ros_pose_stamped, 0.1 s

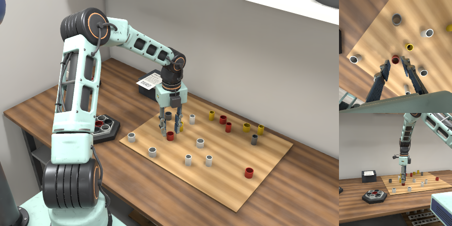R 536 141 57, -1 0 -100, 87 -49 -1, 38. Base. Camera -261 -518 907, 61 51 -60, 65 -76 1
pose: {position: {x: 0.5363, y: 0.1409, z: 0.0573}, orientation: {x: -0.864, y: -0.503, z: 0.003, w: 0.004}}
gripper: {position: 0.0384}
base: {forward: 0.0000, left: 0.0000, turn_left: 0.000}

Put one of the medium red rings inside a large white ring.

pose: {position: {x: 0.5363, y: 0.1419, z: 0.0483}, orientation: {x: -0.865, y: -0.502, z: 0.001, w: 0.001}}
base: {forward: 0.0000, left: -0.0001, turn_left: 0.000}
